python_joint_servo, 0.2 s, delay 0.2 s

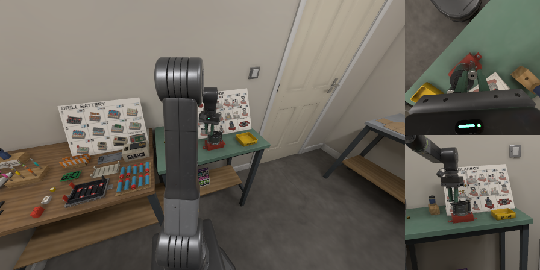R joints 18 32 74 0 74 -164, 533 -226 968, 0 0 -100, 57 82 0, 21. Torso joints 370. Base. Camera -84 -23 1427, 78 -21 -59, -26 -97 0
arm.servo_j([0.322, 0.563, 1.291, 0.000, 1.288, -2.862])
arm.gripper.move(0.021)
torso.move(0.370)
base.move(0.000, 0.000, 0.000)

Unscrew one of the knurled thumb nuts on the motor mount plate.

arm.servo_j([0.323, 0.563, 1.292, 0.001, 1.286, -2.877])
arm.gripper.move(0.036)
